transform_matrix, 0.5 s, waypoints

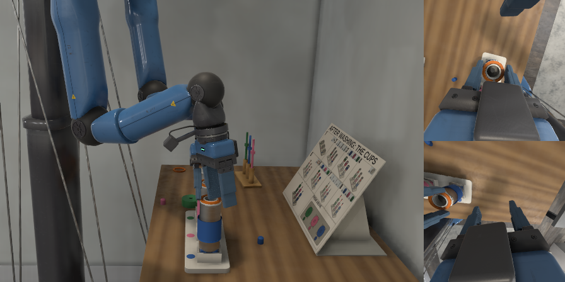R 444 -329 233, 19 -6 -98, 55 -82 16, 64. L 402 -206 184, 15 -46 -88, -96 -29 -1, 50. Base. Camera 558 -1164 586, -16 95 -27, 98 17 3
right matrix: 0.813 0.550 0.190 0.444 0.569 -0.820 -0.059 -0.329 0.124 0.156 -0.980 0.233; gripper: 0.064
left matrix: 0.254 -0.956 0.147 0.402 -0.841 -0.293 -0.455 -0.206 0.478 -0.008 -0.878 0.184; gripper: 0.050
base: 0.000 0.000 0.000

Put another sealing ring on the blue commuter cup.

right matrix: 0.813 0.550 0.190 0.444 0.569 -0.820 -0.058 -0.329 0.124 0.155 -0.980 0.233
left matrix: 0.257 -0.956 0.141 0.402 -0.843 -0.293 -0.452 -0.206 0.473 -0.003 -0.881 0.183; gripper: 0.066
